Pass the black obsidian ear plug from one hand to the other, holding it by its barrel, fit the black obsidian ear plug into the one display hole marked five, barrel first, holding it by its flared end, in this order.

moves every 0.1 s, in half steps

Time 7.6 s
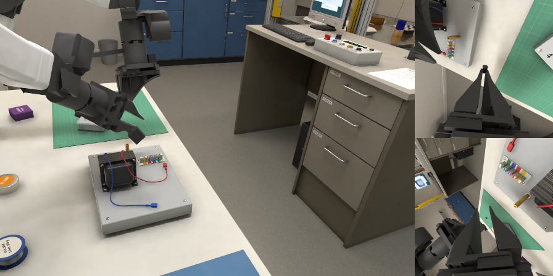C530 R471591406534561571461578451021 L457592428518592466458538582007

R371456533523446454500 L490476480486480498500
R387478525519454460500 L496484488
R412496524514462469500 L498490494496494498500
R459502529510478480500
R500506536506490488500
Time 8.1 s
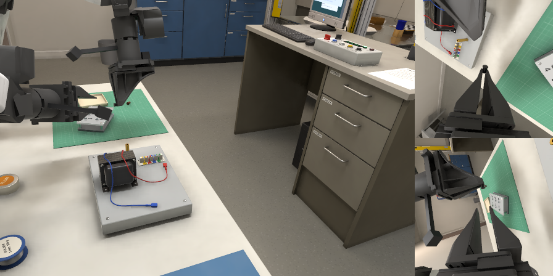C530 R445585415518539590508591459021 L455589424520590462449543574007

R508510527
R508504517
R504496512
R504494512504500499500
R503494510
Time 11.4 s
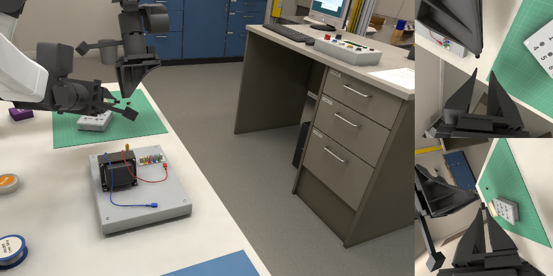C530 R452590431509544589486589457008 L455590439519592467454538580025

R487520558491518566500 L447536598532528498500
R486522554488520565500 L436536591531530501500
R484522551486522567500 L432530589531532501500
R480524546485524565500 L431524590531532504500
R481526543485524565500 L428522590529534508500
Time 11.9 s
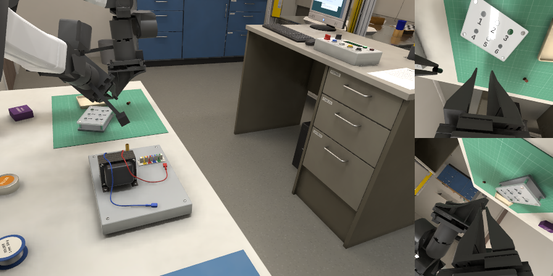C530 R447592443497553585435564459008 L441600461511598486476516596025

R479528534484526564500 L427522582526532510500
R478528530481526563500 L428520574523530510500
R474528525478528563500 L442514556517524509500
R474528523478528563500 L458508538512516506500
R472528519478530563500 L478502520508510501500
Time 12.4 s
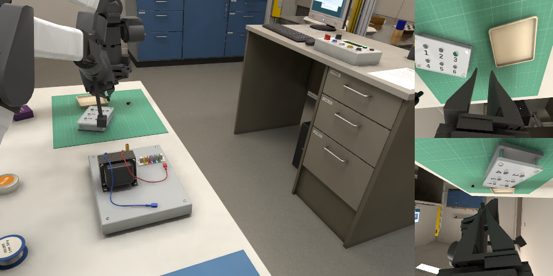C530 R440596451486559579405516472008 L426605476500600499497501600025

R470530516477530561500
R469530512474530558500
R472530507475526553500
R480528503479520542500
R488522501485516530500
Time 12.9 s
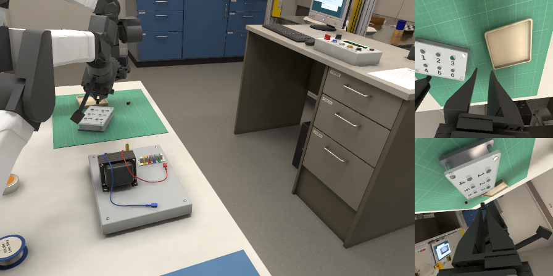C530 R433600454476564573405470494008 L425605476500600500499500600025

R496518501
hold
hold
R507510499501502504500
R509506498503502508500
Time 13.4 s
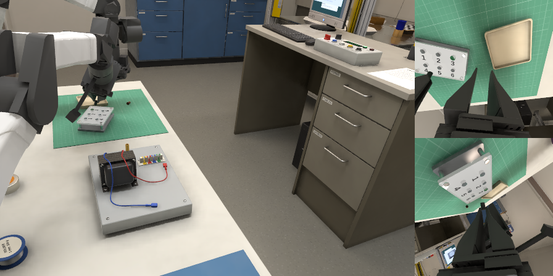C530 R432600454475563573407464498008 L425605476500600500499500600025

R509508495502502506500
R508496494504500505500
R506484501
R507478502510502503500
R507474505510502503500
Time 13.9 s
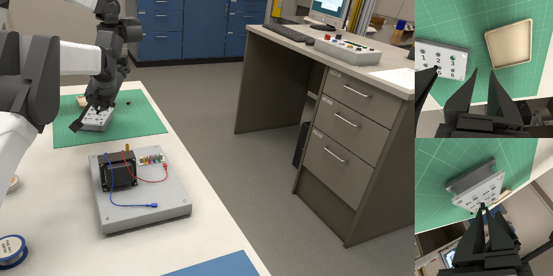C530 R433607453473563573408462499008 L425605476500600500499500600025

R507480502507502502500
R504502499500500500500
R502524496494500499500
R503530498494500499500
R507532499494502499500
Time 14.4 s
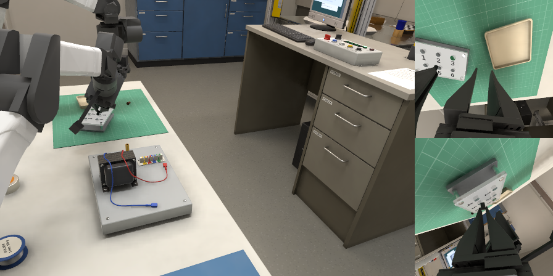C530 R433608453473563573408462499008 L425605476500600500499500600025

R509532498
R514534499495504497500
R519536498493506495500
R523538497492508493500
R525540496
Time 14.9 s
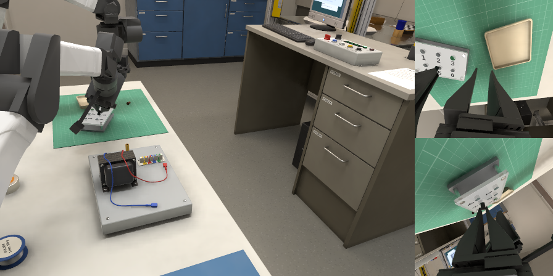C530 R435608453475564573407463501008 L425605476500600500499500600025

R523544494491506495500
R521544494
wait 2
R515512496496504498500
R507482502502502499500
R495468504503500500500
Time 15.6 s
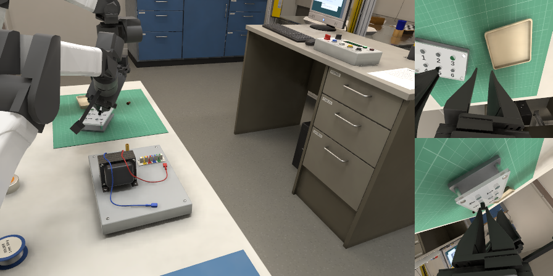C530 R434607453475563573407463500008 L425605476500600500499500600025

R484458505505500503500
R486460508507500505500
R486464508508498504500
hold
R489466509508498501500
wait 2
R495472507507500499500
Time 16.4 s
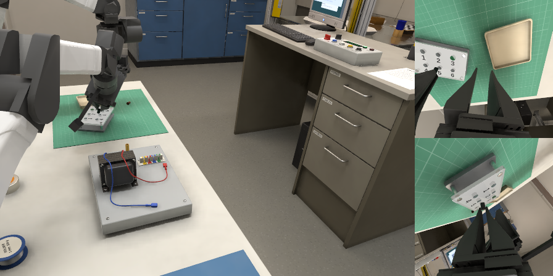C530 R433606453474563573408461501008 L425605476500600500499500600025

R498478504507502499500
hold
R497482502504502499500
R502502499499502498500
R506524495494500499500
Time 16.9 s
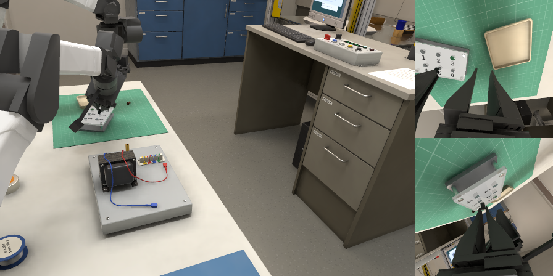C530 R434607453475563574408462502008 L425605476500600500499500600025

R501530494493500501500
R499532496
R506534498493502498500
R510536497493504498500
R519534498492506496500
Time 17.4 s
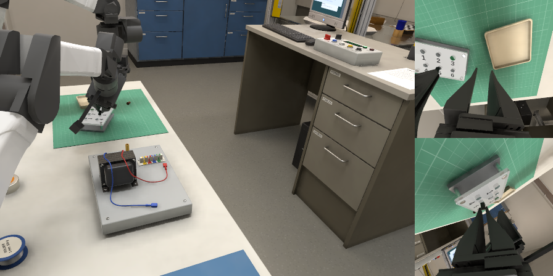C530 R435608453476564573407462502008 L425605476500600500499500600025

R519534498493506495500
R519536495492506496500
R519540492489506496500
R521540491
hold
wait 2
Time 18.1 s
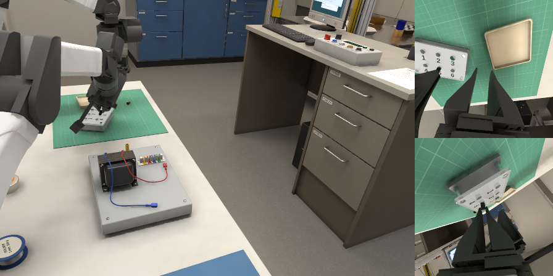C530 R435608454477564573407463503008 L425605476500600500499500600025

R511536489490504485500
R503532485492502473500
R506526482491500466500
R505520481492500463500 L498494507
R502520480490500462500
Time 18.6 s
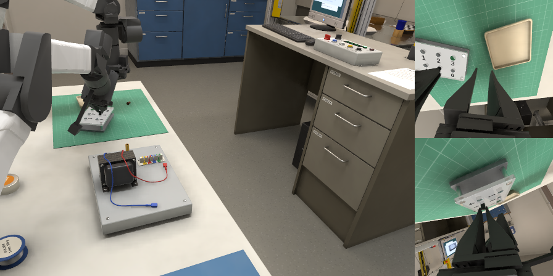C530 R434609454488567574402481502008 L425605476500600500499500600025

R502518480492500463500
R500516484493500472500
R499514486495500481500
R499514488496500488500
R497516490495498491500
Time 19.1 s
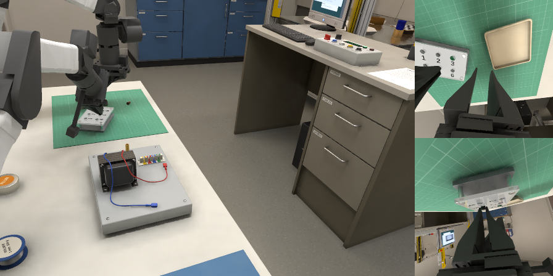C530 R433610454499567574400497502008 L425605476500600500499500600025

hold
hold
R500500500500500500500
hold
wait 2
R500500500500500500500
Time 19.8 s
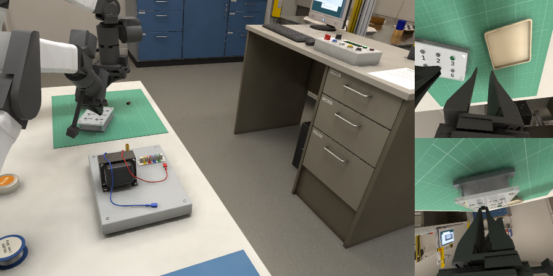C530 R433610454499567574400498501008 L425605476500600500499500600025

hold
hold
hold
R500500500500500500511
hold
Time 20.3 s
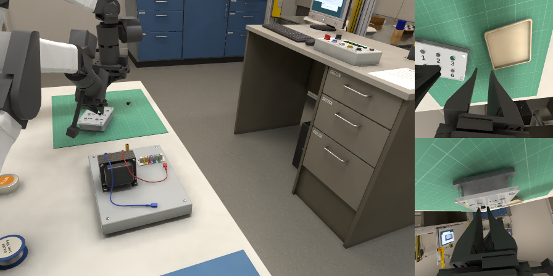C530 R434610454500567574400498502013 L425605476500600500499500600025

hold
hold
hold
hold
R499498498
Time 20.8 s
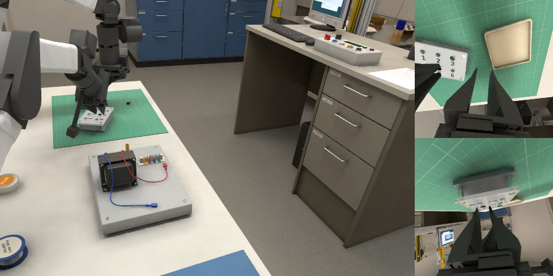C530 R433610454499567574400498501019 L425605476500600500499500600025

R498488497499500498500
R498474494500500497500
R498452484
R497428474
R499404463
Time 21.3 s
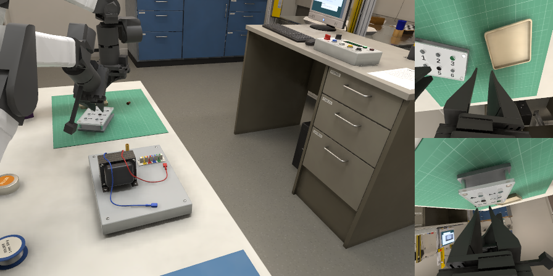C530 R434604450500568573400498502019 L425605476500600500499500600025

R498398458
R497412464
R498438471
R497466480
hold
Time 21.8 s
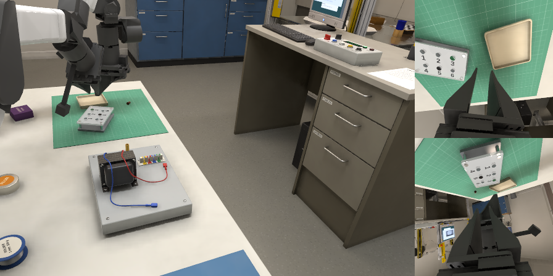C530 R434591445500567574400498502019 L425605476500600500499500600025

hold
hold
hold
hold
hold
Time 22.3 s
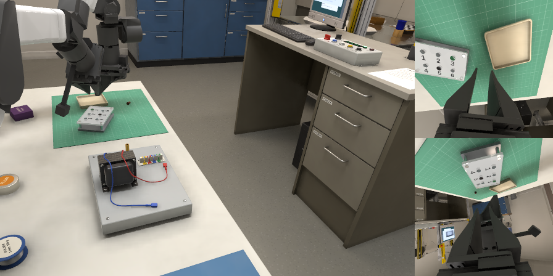C530 R434591445500568574400498502019 L425605476500600500499500600025

hold
hold
hold
hold
hold
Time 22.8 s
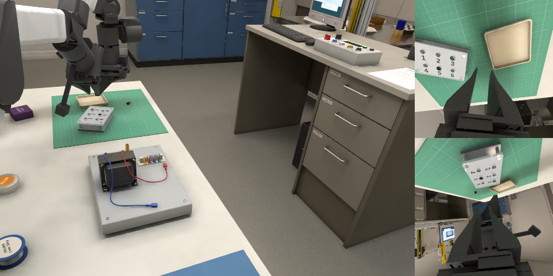C530 R434591445500568574400498502019 L425605476500600500499500600025

done
